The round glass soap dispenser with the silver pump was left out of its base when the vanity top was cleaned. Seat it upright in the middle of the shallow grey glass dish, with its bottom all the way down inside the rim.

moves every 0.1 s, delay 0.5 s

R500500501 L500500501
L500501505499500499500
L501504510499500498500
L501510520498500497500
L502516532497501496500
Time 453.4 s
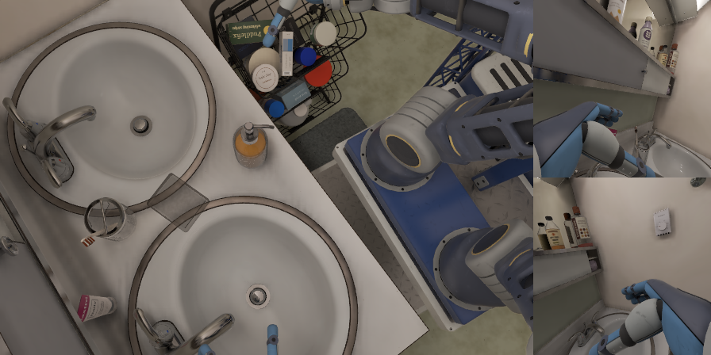C576 R496645351425542449438484577081t513490603i518589604m503590605r489590602e595602299 L493667235467535588593526524081t513510603i518411604m503411605r489410602e577604237

L503520542496501496500
L503522546496500495500
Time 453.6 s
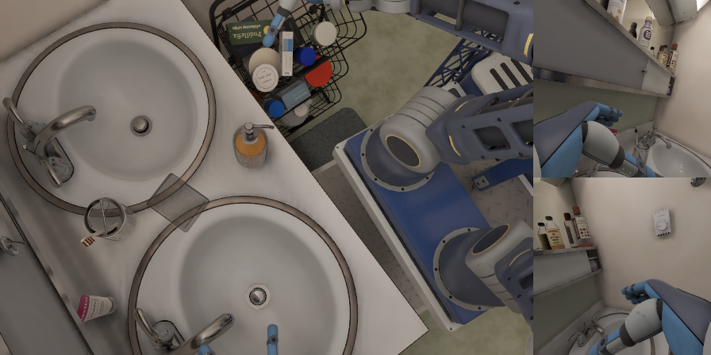C576 R496645351425542449438484577081t513490603i518589604m503590605r489590602e595602299 L493667236467535588593526524081t513510603i518411604m503411605r489410602e577604237

L503524548496501494500
L504524549496501494500
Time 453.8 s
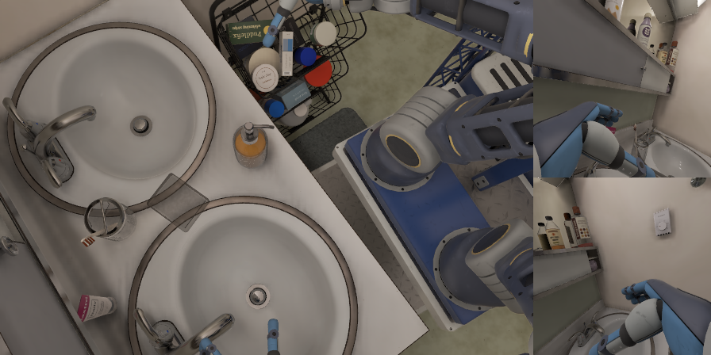C576 R496645351425542449438484577081t513490603i518589604m503590605r489590602e595602299 L493668238468537587594525524081t513510603i518411604m503411605r489410602e577604238

L504524549496501494500
L503524549496501494500
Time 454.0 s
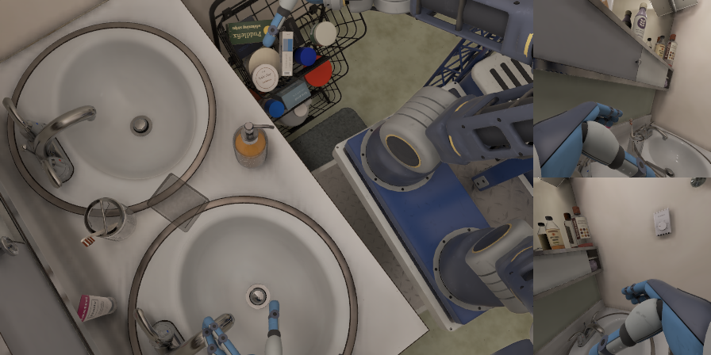C576 R496645351425542449438484577081t513490603i518589604m503590605r489590602e595602299 L494672246470540587595523523081t513510603i518411604m503411605r489410602e577603240

L503525549495501494500
L503525549495501495500
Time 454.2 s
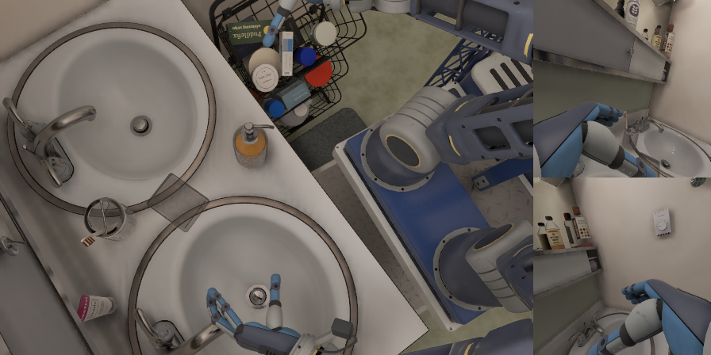C576 R496645351425542449438484577081t513490603i518589604m503590605r489590602e595602299 L495678256471543585596519522081t513510603i518411604m503411605r489410602e577602243

L503524549496500495500
L503524549496500494500
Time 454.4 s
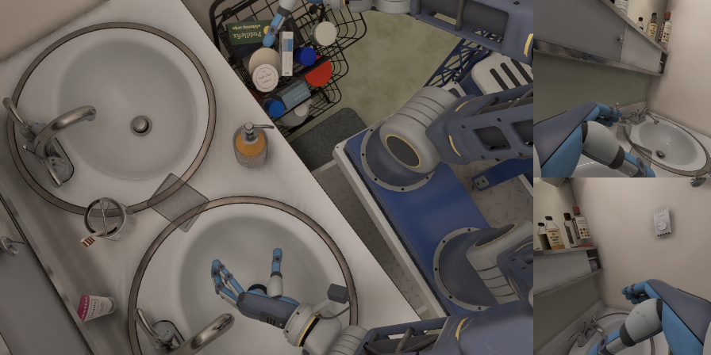C576 R496645351425542449438484577081t513490603i518589604m503590605r489590602e595602299 L495682264473546585596517521081t513510603i518411604m503411605r489410602e577602246

L502524546496501495500
L501523542497501496500
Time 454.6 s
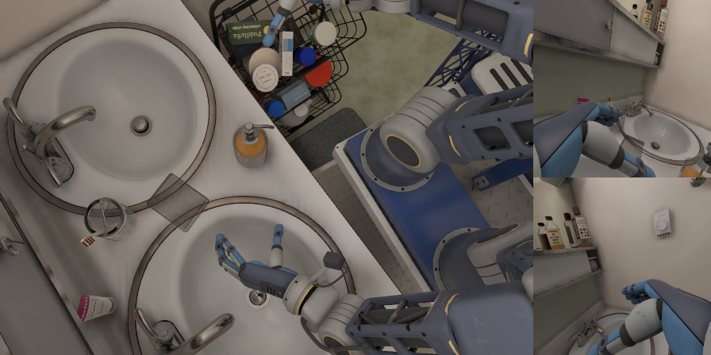C576 R496645351425542449438484577081t513490603i518589604m503590605r489590602e595602299 L496689278477551583597512520081t513510603i518411604m503411605r489410602e575602249

L500518533497500496500
L500512521497500497500
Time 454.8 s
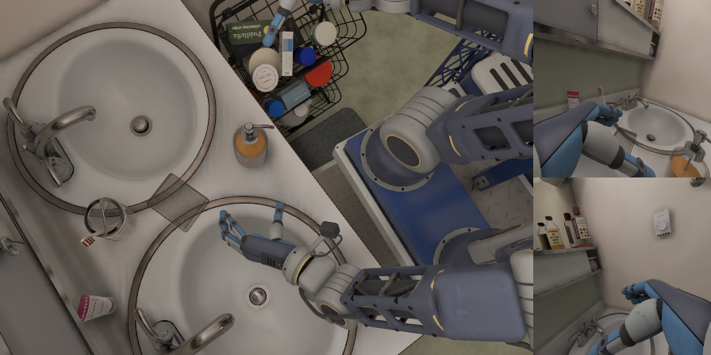C576 R496645351425542449438484577081t513490603i518589604m503590605r489590602e595602299 L497693286479554582598510519081t513510603i518411604m503411605r489410602e572603252

L500507511498500498500
L499502505
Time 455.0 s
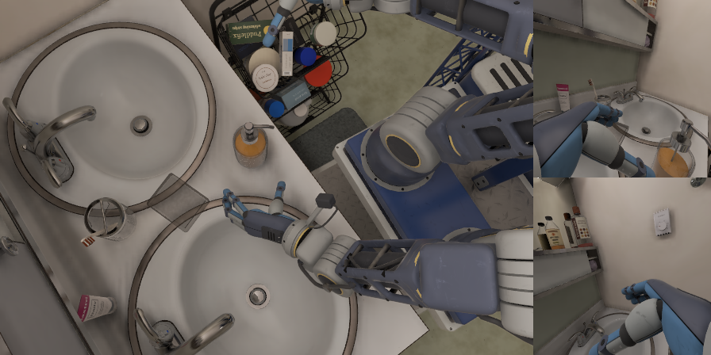C576 R496645351425542449438484577081t513490603i518589604m503590605r489590602e595602299 L498700299482558580598505518081t513510603i518411604m503411605r489410602e568604255

hold
hold
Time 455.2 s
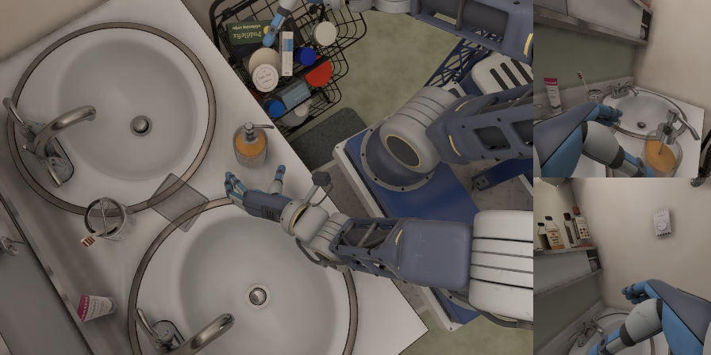C576 R496645351425542449438484577081t513490603i518589604m503590605r489590602e595602299 L498705307485560579598502517081t513510603i518411604m503411605r489410602e563606259

L500500501
L499504505
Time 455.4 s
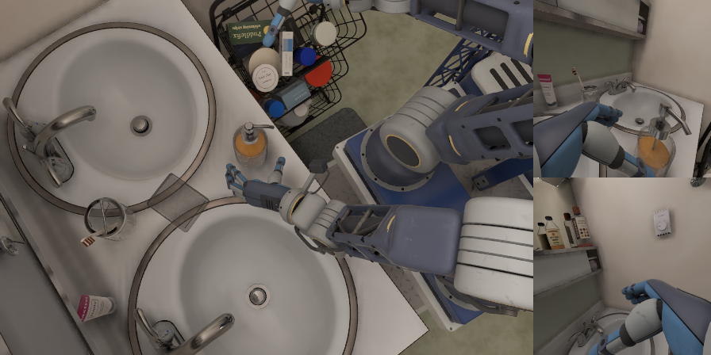C576 R496645351425542449438484577081t513490603i518589604m503590605r489590602e595602299 L498707311486562577598501517081t513510603i518411604m503411605r489410602e561608262

L498508511
L497514518501500500500
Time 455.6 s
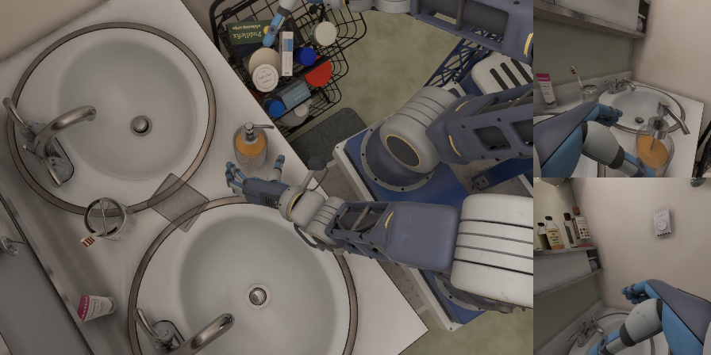C576 R496645351425542449438484577081t513490603i518589604m503590605r489590602e595602299 L498707311486562577598500518081t513510603i518411604m503411605r489410602e561608263

L496518524
L496519525e480515519
L496516521e484513518
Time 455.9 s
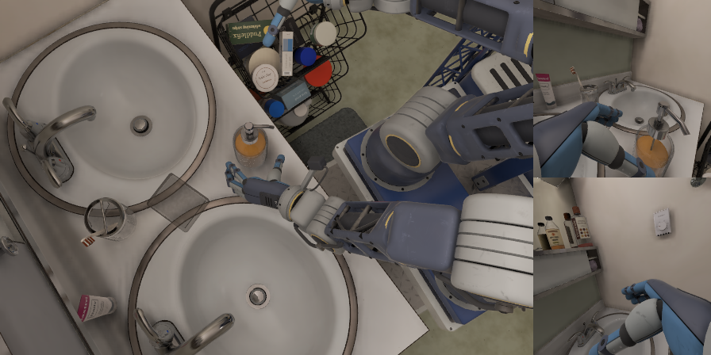C576 R496645351425542449438484577081t513490603i518589604m503590605r489590602e595602299 L498707312486562577598500518081t513510603i518411604m503411605r489410602e561608263

L497512515e489510513
L498508511
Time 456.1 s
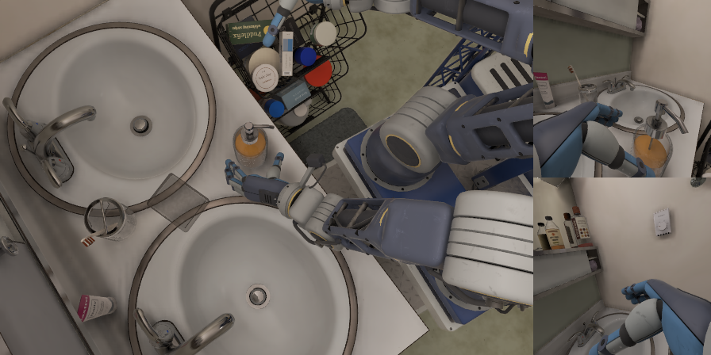C576 R496645351425542449438484577081t513490603i518589604m503590605r489590602e595602299 L498709313486562577598500517081t513510603i518411604m503411605r489410602e558609264

L499504506
L500501502
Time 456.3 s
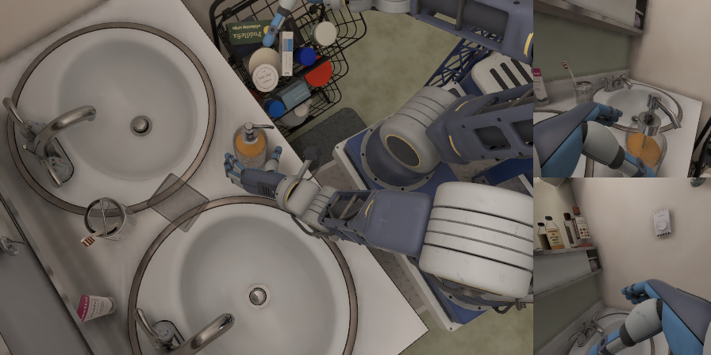C576 R496645351425542449438484577081t513490603i518589604m503590605r489590602e595602299 L497712317486561578598500518081t513510603i518411604m503411605r489410602e554612267

hold
hold
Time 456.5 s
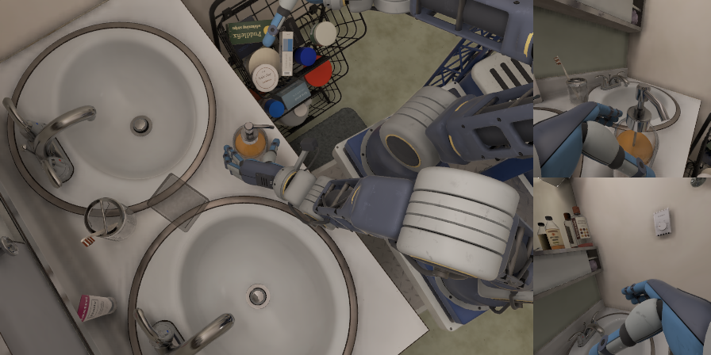C576 R496645351425542449438484577081t513490603i518589604m503590605r489590602e595602299 L496717324486561578598500518081t513510603i518411604m503411605r489410602e550615271

Lt500496501i500505501m500505500r500505500
hold
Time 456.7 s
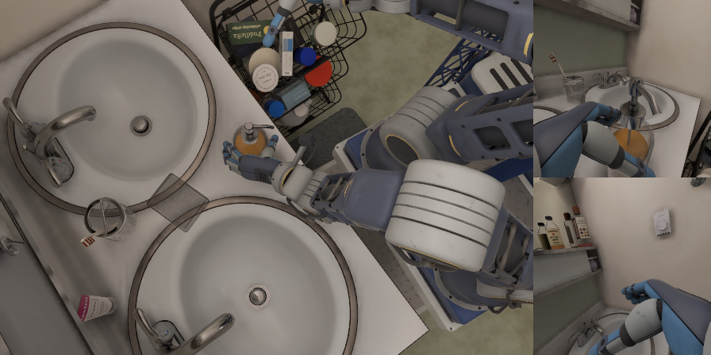C576 R496645351425542449438484577081t513490603i518589604m503590605r489590602e595602299 L495719326486561578598500518081t513510603i518411604m503411605r489410602e548617273

Lt500496501i500506501m500505500r500505500
Lt500494500i500505500m500505500r500505500
Lt500494500i500505500m500505500r500505500
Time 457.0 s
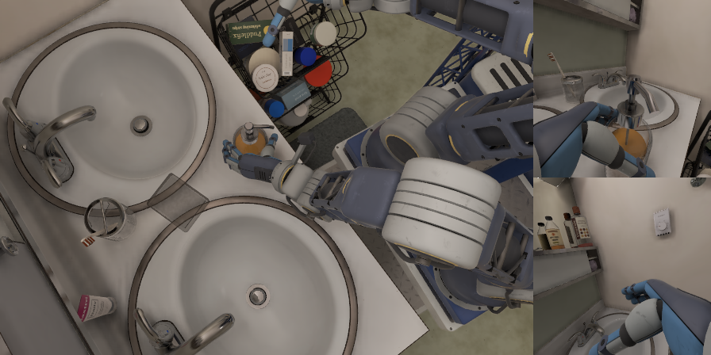C576 R496645351425542449438484577081t513490603i518589604m503590605r489590602e595602299 L495719326486561578598500518081t513510603i518411604m503411605r489410602e548617273

Li500504500m500505500r500505500
Lt500495500i500499500m500505500r500505500
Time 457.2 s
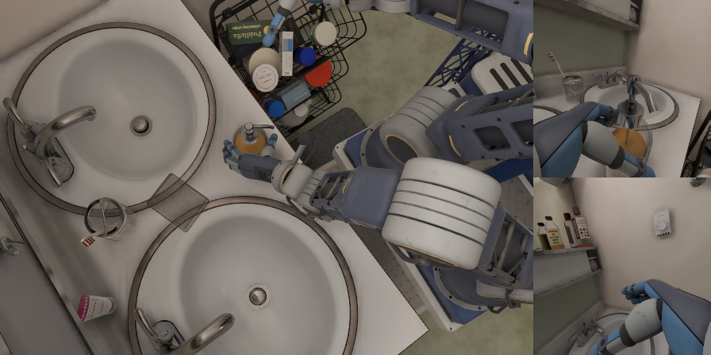C576 R496645351425542449438484577081t513490603i518589604m503590605r489590602e595602299 L495719326486561578598500518081t513509604i518413605m503412605r489411602e548617273

Lt500494500i500499500m500505500r500505500
Lt500499500i500501500m500501500r500505500
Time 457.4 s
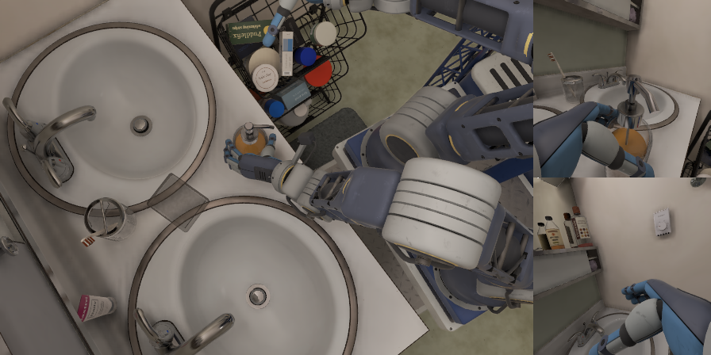C576 R496645351425542449438484577081t513490603i518589604m503590605r489590602e595602299 L495719326486561578598500518077t513506604i518417606m503416605r490416602e548617273

Lt500482500i500511501m500505500
Lt502463495i499521500m500511499r500505500
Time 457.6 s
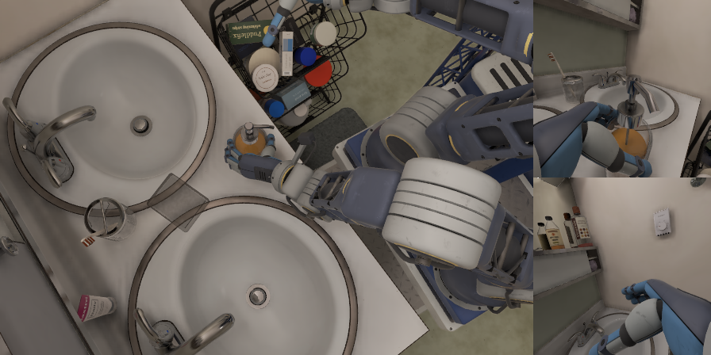C576 R496645351425542449438484577081t513490603i518589604m503590605r489590602e595602299 L495719326486561578598500518070t513502605i518420605m503419605r490418602e548617273

Lt504451488i499527498m500515498r500507500
L500498500
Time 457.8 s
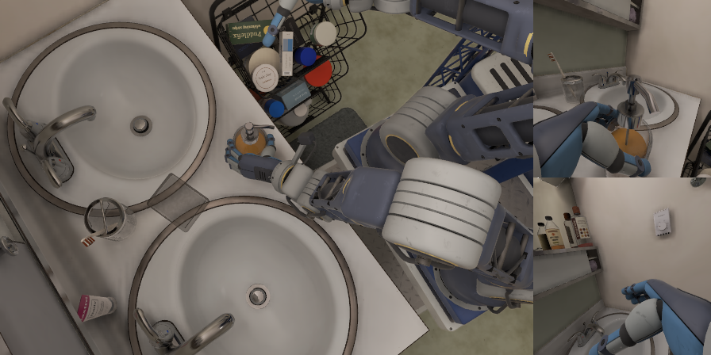C576 R496645351425542449438484577081t513490603i518589604m503590605r489590602e595602299 L495719326486561578598500518067t513500604i518420605m503421605r490422602e548617273

L500495500500498499500t504452487i499528497m501517498r501508500
L498490499500495500500t503453487
L496483498500494500500
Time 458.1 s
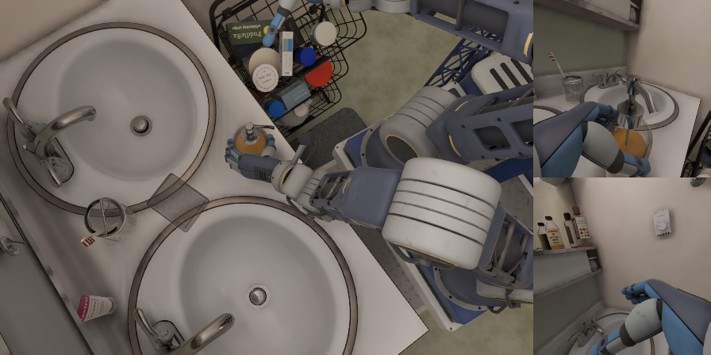C576 R496645351425542449438484577081t513490603i518589604m503590605r489590602e595602299 L495719326486561578598500518066t513500604i518421605m503422605r490424602e548617273

L490479493500494500500
L481476486500493500500
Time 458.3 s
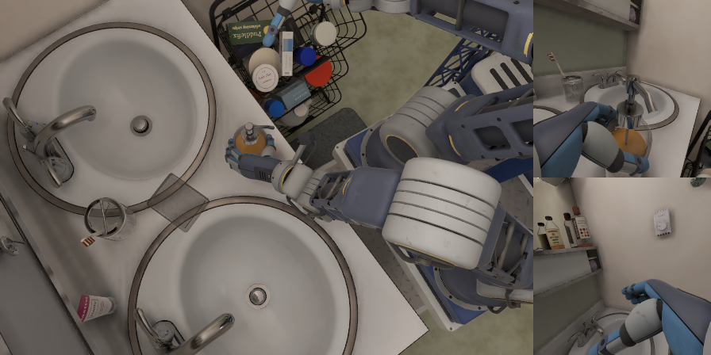C576 R496645351425542449438484577081t513490603i518589604m503590605r489590602e595602299 L495719326486561578598500518062t513497605i517423606m503422605r489424602e548617273

L471478479500492500500
L465483475500492500500
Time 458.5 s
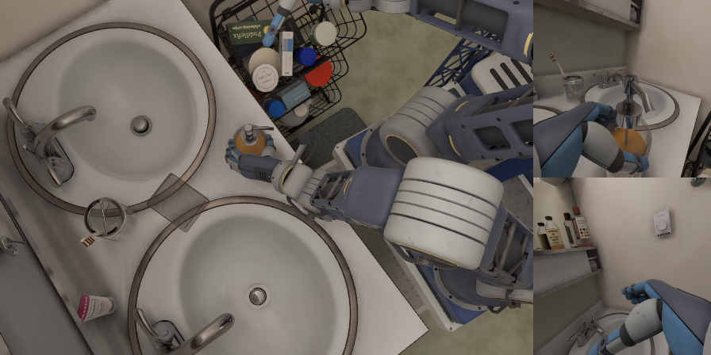C576 R496645351425542449438484577081t513490603i518589604m503590605r489590602e595602299 L495719326485562577598500519061t513496605i517423606m503422605r489424602e549617273

L462489473500492500500
L460493472500491501500
